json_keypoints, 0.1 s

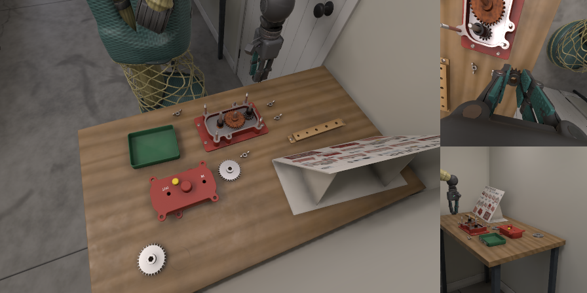R 505 -544 136, -1 -1 -100, -39 92 0, 23. Base. Camera 371 -1128 672, 1 47 -88, 100 4 4
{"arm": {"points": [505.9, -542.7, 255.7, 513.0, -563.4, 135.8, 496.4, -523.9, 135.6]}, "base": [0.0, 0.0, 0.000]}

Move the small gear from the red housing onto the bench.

{"arm": {"points": [515.6, -525.7, 209.0, 518.7, -534.9, 89.0, 510.9, -516.5, 89.0]}, "base": [0.1, 0.0, 0.000]}
